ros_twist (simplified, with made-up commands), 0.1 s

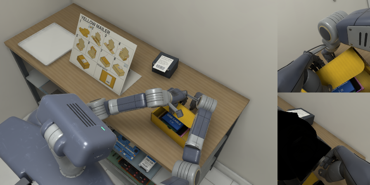R 702 -18 924, -7 25 -97, 96 27 0, 5, tips 15 36 125, 21 57 125, 4 57 125, -13 58 122, -27 59 109. L 580 0 1034, 17 -2 -99, -98 11 -17, 52, tips 15 -13 124, 21 -80 125, 4 -80 125, -13 -81 121, -28 -83 109. Base. Camera -76 -316 2011, 48 40 -78, 64 -77 0

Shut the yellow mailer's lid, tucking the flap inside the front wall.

right_twist: {linear: {x: -0.005, y: 0.002, z: -0.007}, angular: {x: 0.00, y: 0.00, z: 0.00}}
right_gripper: {position: 0.006}
right_thumb: {thumb_x: 0.000, thumb_y: 0.000, thumb_z: 0.000}
right_index: {index_x: 0.000, index_y: 0.000, index_z: 0.000}
right_middle: {middle_x: 0.000, middle_y: 0.000, middle_z: 0.000}
right_ring: {ring_x: 0.000, ring_y: 0.000, ring_z: 0.000}
right_little: {little_x: 0.000, little_y: 0.000, little_z: 0.000}
left_twist: {linear: {x: -0.034, y: 0.003, z: -0.086}, angular: {x: -0.04, y: -0.57, z: 0.00}}
left_gripper: {position: 0.052}
left_thumb: {thumb_x: 0.000, thumb_y: 0.000, thumb_z: 0.000}
left_index: {index_x: 0.000, index_y: 0.000, index_z: 0.000}
left_middle: {middle_x: 0.000, middle_y: 0.000, middle_z: 0.000}
left_ring: {ring_x: 0.000, ring_y: 0.000, ring_z: 0.000}
left_little: {little_x: 0.000, little_y: 0.000, little_z: 0.000}
cmd_vel: {linear: {x: 0.000, y: 0.000}, angular: {z: 0.00}}
